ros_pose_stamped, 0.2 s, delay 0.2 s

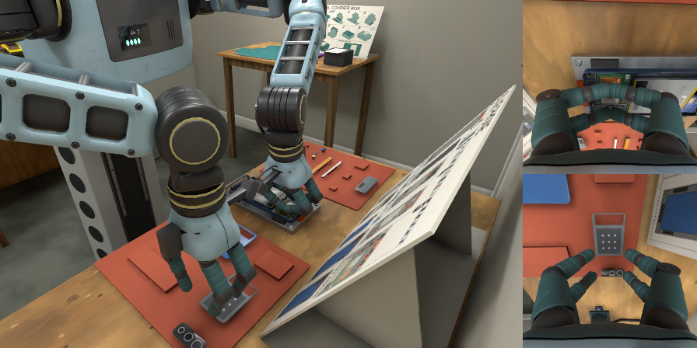R 427 -274 64, 0 0 -100, 97 -23 0, 39, tips 19 -28 131, 19 27 131, -19 27 131, -19 -28 131. L 428 -11 11, 4 14 -99, -98 21 0, 0, tips 19 4 107, 19 -6 107, -19 -4 108, -19 6 108. Base. Camera 625 -497 405, -41 76 -51, 88 47 -2
right_pose: {position: {x: 0.4267, y: -0.2744, z: 0.0638}, orientation: {x: -0.784, y: -0.621, z: 0.001, w: 0.000}}
right_gripper: {position: 0.0388}
right_thumb: {thumb_x: 0.0186, thumb_y: -0.0276, thumb_z: 0.1308}
right_index: {index_x: 0.0186, index_y: 0.0274, index_z: 0.1308}
right_middle: {middle_x: -0.0186, middle_y: 0.0275, middle_z: 0.1307}
right_ring: {ring_x: -0.0186, ring_y: -0.0276, ring_z: 0.1307}
left_pose: {position: {x: 0.4284, y: -0.0111, z: 0.0111}, orientation: {x: -0.626, y: 0.776, z: 0.045, w: 0.059}}
left_gripper: {position: 0.0000}
left_thumb: {thumb_x: 0.0185, thumb_y: 0.0040, thumb_z: 0.1071}
left_index: {index_x: 0.0186, index_y: -0.0059, index_z: 0.1070}
left_middle: {middle_x: -0.0186, middle_y: -0.0044, middle_z: 0.1080}
left_ring: {ring_x: -0.0186, ring_y: 0.0061, ring_z: 0.1079}
base: {forward: 0.0000, left: 0.0000, turn_left: 0.000}

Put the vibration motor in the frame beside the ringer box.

right_pose: {position: {x: 0.4274, y: -0.2745, z: 0.0635}, orientation: {x: -0.784, y: -0.621, z: 0.001, w: 0.000}}
right_gripper: {position: 0.0385}
right_thumb: {thumb_x: 0.0186, thumb_y: -0.0277, thumb_z: 0.1308}
right_index: {index_x: 0.0186, index_y: 0.0275, index_z: 0.1308}
right_middle: {middle_x: -0.0186, middle_y: 0.0276, middle_z: 0.1306}
right_ring: {ring_x: -0.0186, ring_y: -0.0277, ring_z: 0.1306}
left_pose: {position: {x: 0.4186, y: 0.0336, z: 0.0465}, orientation: {x: -0.790, y: 0.609, z: 0.056, w: 0.044}}
left_gripper: {position: 0.0060}
left_thumb: {thumb_x: 0.0185, thumb_y: 0.0115, thumb_z: 0.1090}
left_index: {index_x: 0.0186, index_y: -0.0112, index_z: 0.1089}
left_middle: {middle_x: -0.0186, middle_y: -0.0106, middle_z: 0.1091}
left_ring: {ring_x: -0.0186, ring_y: 0.0112, ring_z: 0.1090}
base: {forward: -0.0002, left: -0.0001, turn_left: 0.000}
